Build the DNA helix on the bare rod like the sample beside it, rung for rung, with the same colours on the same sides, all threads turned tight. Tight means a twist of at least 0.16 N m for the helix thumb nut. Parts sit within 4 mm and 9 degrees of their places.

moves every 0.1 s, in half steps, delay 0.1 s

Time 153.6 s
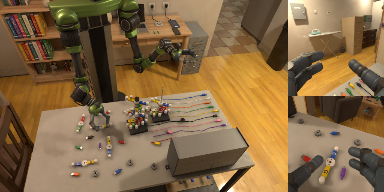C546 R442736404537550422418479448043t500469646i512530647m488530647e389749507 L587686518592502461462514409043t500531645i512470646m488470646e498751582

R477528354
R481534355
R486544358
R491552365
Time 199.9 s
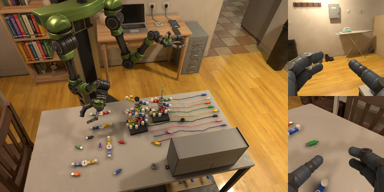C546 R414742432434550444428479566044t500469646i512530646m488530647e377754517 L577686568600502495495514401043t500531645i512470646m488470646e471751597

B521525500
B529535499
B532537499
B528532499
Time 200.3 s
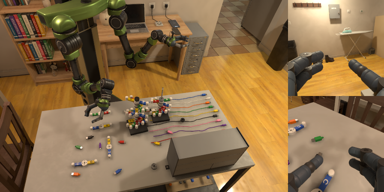C546 R427742434434550444428479566044t500469646i512530646m488530647e392754520 L590686570600502495495514401043t500531645i512470646m488470646e487751600

B518520500
hold
hold
hold
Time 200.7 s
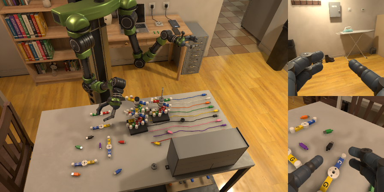C546 R437742436434550444428479566044t500469646i512530646m488530647e399754521 L601686572600502495495514401043t500531645i512470646m488470646e494751601

hold
hold
hold
hold
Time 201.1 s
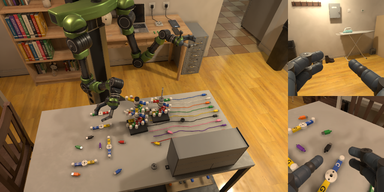C546 R436742436434550444428479566044t500469646i512530646m488530647e399754521 L600686572600502495495514401043t500531645i512470646m488470646e494751601

hold
hold
hold
hold
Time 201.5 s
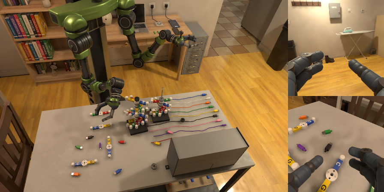C546 R436742436434550444428479566044t500469646i512530646m488530647e399754521 L599686572600502495495514401043t500531645i512470646m488470646e494751601

R497532498
R491566495
R489592495
R489592495
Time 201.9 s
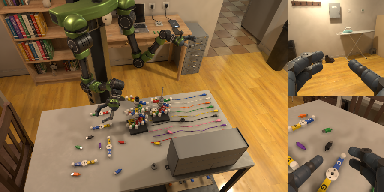C546 R436749435434550444428479566044t500469646i512530646m488530647e395754524 L600686572600502495495514401043t500531645i512470646m488470646e494751601

R492582498
R497568498
R498552499
R498536499t500505500i500496501m500495500
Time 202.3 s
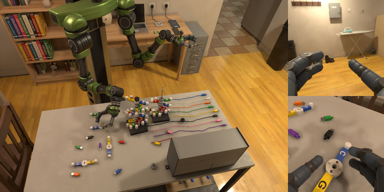C546 R435763435434550444428479566044t500469646i512530646m488530647e391753527 L600686572600502495495514401043t500531645i512470646m488470646e494751601

R497518501i500495501m500494500
Rt500505500i500495500
Rt500505500i500494500m500495500
R497504501t500505499i500496499m500496499
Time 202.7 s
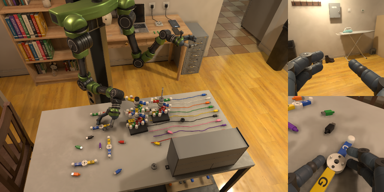C546 R435766435434550444428479566035t500473646i512525647m488525647e390753527 L600686572600502495495514401043t500531645i512470646m488470646e494751601

Rt500514496i500489497m500489497
R497500501t500518493i500487495m500486495
R497488501t500515495
R499470502t500511496i500494498m500486496
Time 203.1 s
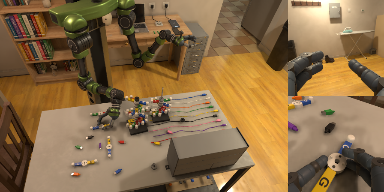C546 R435766435434550444428479566022t500480644i512514644m488524647e391753527 L600686572600502495495514401043t500531645i512470646m488470646e494751601

R502440504500496500500t500503500i500502502m500489498
R509418512500490500500t500499501i500507503m500492498
R531402533500480500500i500507503m500492498
R556400558500472500500t500500501i500506502m500494499
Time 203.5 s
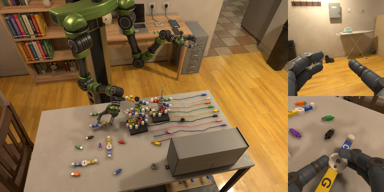C546 R436756436436550442426479563024t500478645i512515645m488524647e392753526 L600686572600502495495514401043t500531645i512470646m488470646e494751601

R577404580500470500500t500501500
R587412591500472500500m500494499
R591416593500474500500m500495499
R592418594500478500500
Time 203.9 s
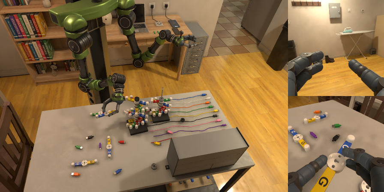C546 R449740449447550431416479549027t500477646i512519646m488523647e397754521 L600686572600502495495514401043t500531645i512470646m488470646e494751601

R593418592500480500500m500496499
R596418589500482500500t500502499
R598416586502482501500i500501500
R602414582502484501500
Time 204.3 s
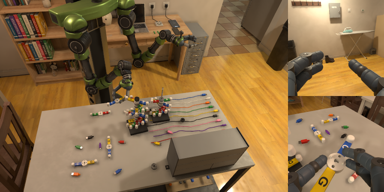C546 R466726464457550425410479538027t500476645i512519646m488523647e415753519 L600686572600502495495514401043t500531645i512470646m488470646e494751601

R607414575500484500500t500504499i500499499m500495498
R611416568500486500500t500506498i500497499m500493498
R615418557500486500500t500505499
R622422546500486500500t500503499i500499500m500495498
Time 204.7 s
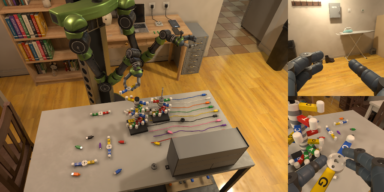C546 R485711477464550421407478529026t500477645i512518645m488523647e439746523 L600686572600502495495514401043t500531645i512470646m488470646e494751601

R629430530500486500500i500501500
R636438515501486498500t500504499i500501500m500494498
R639450496501488498500t500505499i500499500m500493499
R638460481501488498500t500508498i500497499m500491498
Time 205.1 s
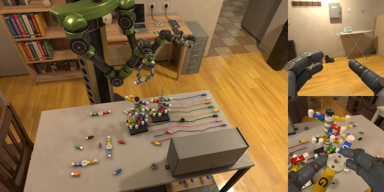C546 R509699483470550419405478522026t500477645i512518645m488523646e459734526 L600686572600502495495514401043t500531645i512470646m488470646e494751601

R621472475t500510497i500495499m500489497
R596482474498492499500
R556492481t500507498i500498500m500490497
R523498489499496497500t500505499i500501501m500491498
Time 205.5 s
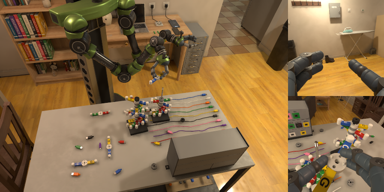C546 R530694479473550417404478518023t500479645i512514645m488523647e469725524 L600686572600502495495514401043t500531645i512470646m488470646e494751601

Rt500502500i500504501m500493498
Rt500501500i500505501m500494499
Rt500501500
Rt500501500m500495499
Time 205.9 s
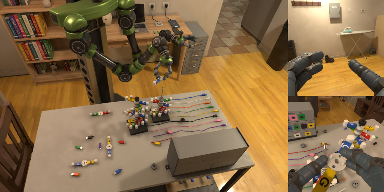C546 R531694478475550417404479517026t500477645i512517646m488523647e469725524 L600686572600502495495514401043t500531645i512470646m488470646e494751601

hold
R499498486m500495498
R503500460500502500500t500503499
R509502435
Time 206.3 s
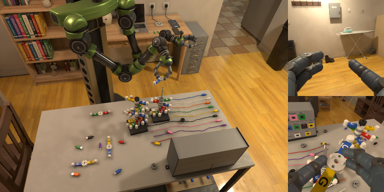C546 R532694477475550417404479516027t500476646i512519646m488522647e469725522 L600686572600502495495514401043t500531645i512470646m488470646e494751601

R511504425m500495499
R509504433500502500500
R506502452500504500500
R502502473
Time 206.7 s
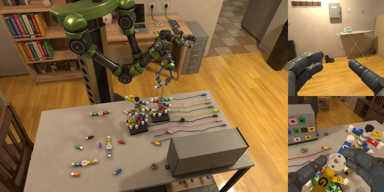C546 R534695465473550418404478518027t500477645i512519646m488523647e471724516 L600686572600502495495514401043t500531645i512470646m488470646e494751601

R500506488
R498508496
R497510498
R496508500
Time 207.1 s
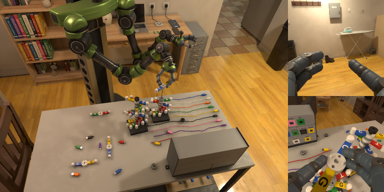C546 R534696463472550418404478519027t500477645i512519646m488523647e470724516 L600686572600502495495514401043t500531645i512470646m488470646e494751601

R496508500
R497508501
R497506501
R497504501
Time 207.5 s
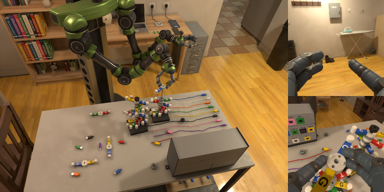C546 R534698463472550418404478519027t500477645i512519646m488523647e469725516 L600686572600502495495514401043t500531645i512470646m488470646e494751601

hold
hold
hold
R498522499
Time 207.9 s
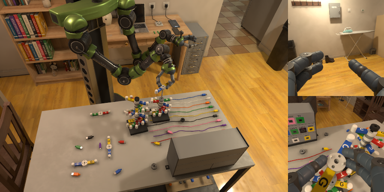C546 R534698463472550418404478519027t500477645i512519646m488523647e469725516 L600686572600502495495514401043t500531645i512470646m488470646e494751601

R497550498
R497582498
R498598499
R498588499
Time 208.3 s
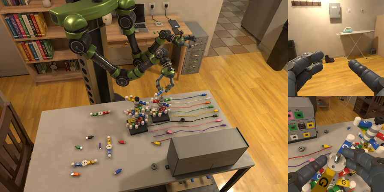C546 R534710462472550418404478519027t500477645i512519646m488523647e464730516 L600686572600502495495514401043t500531645i512470646m488470646e494751601

R497568501
R497544501
R497530501
R498522499
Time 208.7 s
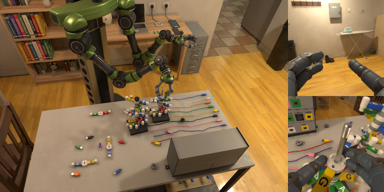C546 R534720463472550418404478519027t500477645i512519646m488523647e460734516 L600686572600502495495514401043t500531645i512470646m488470646e494751601

R498518499
hold
R497504501
hold
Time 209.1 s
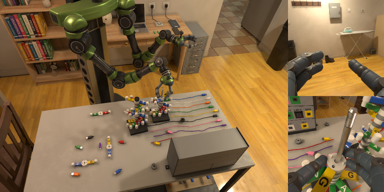C546 R534723462472550418404478519027t500477645i512519646m488523647e459735516 L600686572600502495495514401043t500531645i512470646m488470646e494751601

hold
Rt500501500m500497499
Rt500499500m500499500
Rt500498500i500502500m500502500
Rt500497500i500503500m500503500
Rt500496500i500505500m500504500
Rt500496500i500507500m500505500
Rt500497500i500506501m500503500
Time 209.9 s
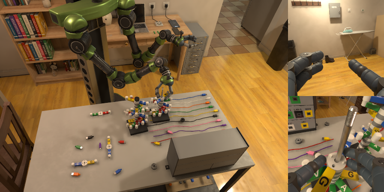C546 R534723463472550418404478519034t500473645i512522646m488526647e459735516 L600686572600502495495514401043t500531645i512470646m488470646e494751601

Ri500505501
hold
hold
R497488501t500498500i500502500m500501500
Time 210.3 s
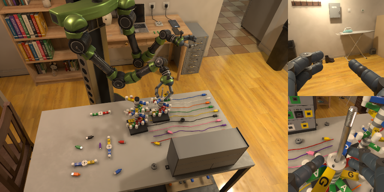C546 R534723463472550418404478519040t500471645i512528647m488529647e459735516 L600686572600502495495514401043t500531645i512470646m488470646e494751601

R498466503i500502500
R504450521
R513444548
R512446561500490500500
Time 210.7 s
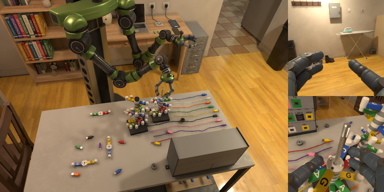C546 R535716466472550418404479519043t500469645i512529647m488529647e462732517 L600686572600502495495514401043t500531645i512470646m488470646e494751601

R503442556500472500500
R482428529500452500500
R463410496500438500500
R449396464500432500500
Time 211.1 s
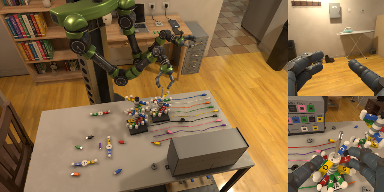C546 R535704472492550414402478496043t500469645i512530647m488529647e460733520 L600686572600502495495514401043t500531645i512470646m488470646e494751601

R445390436500432500500
R447396414500436500500
R450408394500440500500
R457428380500444500500
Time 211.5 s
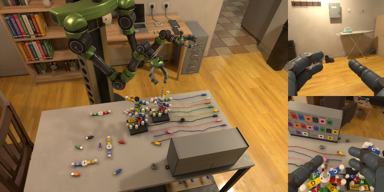C546 R527686459526550418412478459043t500469645i512530647m488529647e460732506 L600686572600502495495514401043t500531645i512470646m488470646e494751601

R461448368498448499500
R466470360500452500500
R471492356500456500500
R477512357500462500500
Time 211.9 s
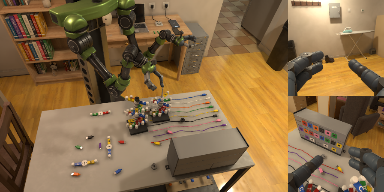C546 R522680435549550429428478435043t500469645i512530647m488529647e455728482 L600686572600502495495514401043t500531645i512470646m488470646e494751601

R482532360500466500500
R487550365501470498500
R491564370501474498500
R491578377501478498500
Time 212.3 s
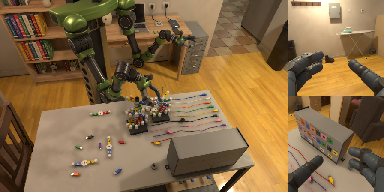C546 R520687411562550440441478422043t500469645i512530647m488529647e444727468 L600686572600502495495514401043t500531645i512470646m488470646e494751601

R493586385500480500500
R493596393500482500500
R495604401498484499500
R495612408498486499500
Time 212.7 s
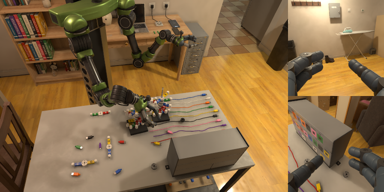C546 R519704392569550447451478416043t500469645i512530647m488529647e437727463 L600686572600502495495514401043t500531645i512470646m488470646e494751601

R497618416498488499500
R498620423500488500500
R498626431500490500500
R495630439500490500500
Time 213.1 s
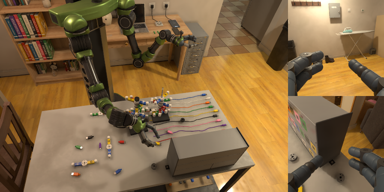C546 R519725378573550453457479412043t500469645i512530647m488529647e433725459 L600686572600502495495514401043t500531645i512470646m488470646e494751601

R495632447500492500500
R495624459499494502500
R495608474499494502500
R497578486
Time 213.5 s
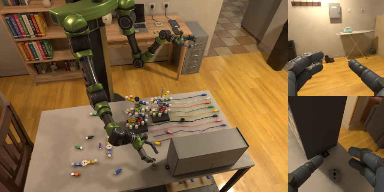C546 R519747369575550456462478410043t500469645i512530647m488529647e432722456 L600686572600502495495514401043t500531645i512470646m488470646e494751601

R498542496
hold
R499500502500500500500
hold
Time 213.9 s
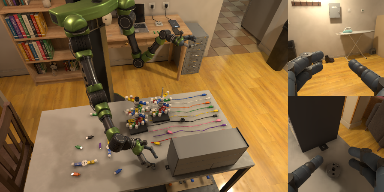C546 R519753369575550457463478410043t500469645i512530647m488529647e432721455 L600686572600502495495514401043t500531645i512470646m488470646e494751601

hold
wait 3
R501494503
hold
hold
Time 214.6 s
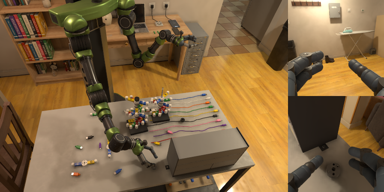C546 R519753368575550457463478410043t500469645i512530647m488529647e432721455 L600686572600502495495514401043t500531645i512470646m488470646e494751601

hold
R504524498
R508548495
R508562495
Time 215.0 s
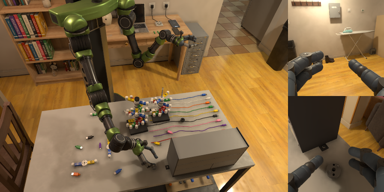C546 R519756368575550457463478410043t500469645i512530647m488529647e433720454 L600686572600502495495514401043t500531645i512470646m488470646e494751601

R504556498
R500544500
R499532502t500504500i500496500m500495500
Rt500505500i500495500m500494500
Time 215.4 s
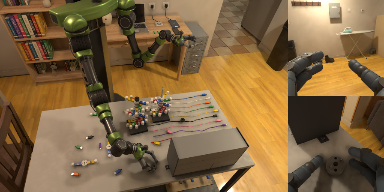C546 R520765367575550457463478410042t500470645i512529647m488529647e434717452 L600686572600502495495514401043t500531645i512470646m488470646e494751601

Rt500505500i500495500m500494500
R498502503t500505500i500495500m500495500
Rt500501500i500499500m500498500
Rt500508498i500493499m500492498
Rt500517494i500487496m500486495
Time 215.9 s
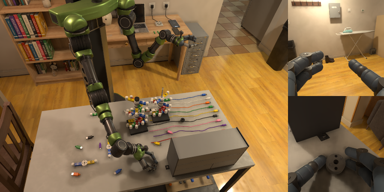C546 R520766368575550457463478410031t500475645i512524647m488523647e434717452 L600686572600502495495514401043t500531645i512470646m488470646e494751601

Rt500522491i500483494m500482493
R499496502t500516494i500490496m500484494
R499484502t500507498i500500501m500486496
R499468502t500499501i500508503m500490498
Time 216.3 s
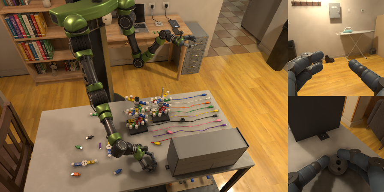C546 R520766367575550457463478410018t500482643i512509642m488525647e434717452 L600686572600502495495514401043t500531645i512470646m488470646e494751601

R498438503500502500500t500499501i500509503m500491498
R499412506500504500500t500499501i500507502
R497380512500506500500m500492498
R496362521500506500500t500502500
